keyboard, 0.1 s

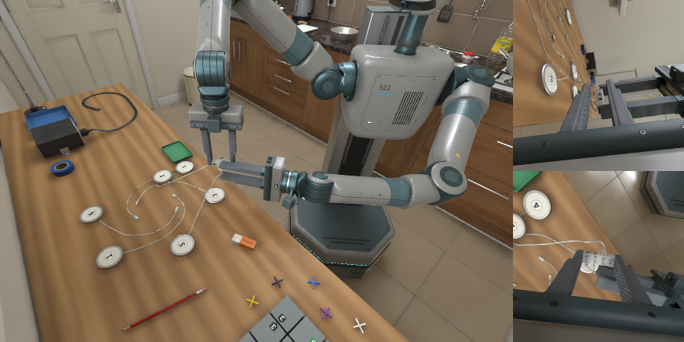R -94 469 574, 0 100 0, 100 0 -7, 54. L -82 479 541, -97 0 25, 0 -100 0, 28. Camera 574, 1 66 75, 100 -1 0

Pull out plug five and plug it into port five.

R> x10
